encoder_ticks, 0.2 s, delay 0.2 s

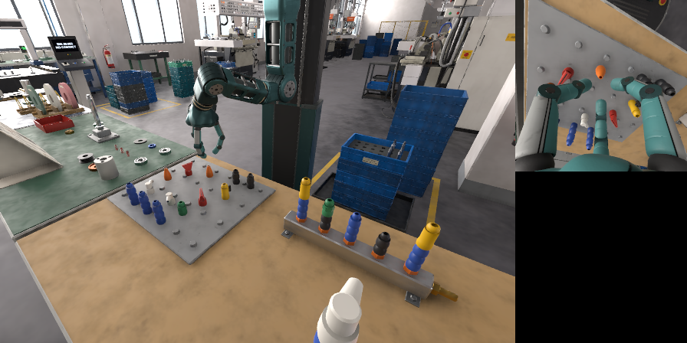R joints 22 -11 120 -40 -101 -107, 275 -154 99, 1 1 -100, 27 96 1, 34, tips 0 -25 152, 22 13 152, -21 12 152. Torso joints 842. Base. Camera 815 308 438, -76 -38 -52, -45 89 -1
2301,1926,3416,1591,902,828,34,0,-25,152,22,13,152,-21,12,152,842,0,0,2048

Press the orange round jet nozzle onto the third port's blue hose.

2299,1924,3391,1592,921,846,34,0,-25,152,23,13,152,-22,13,152,842,0,0,2048
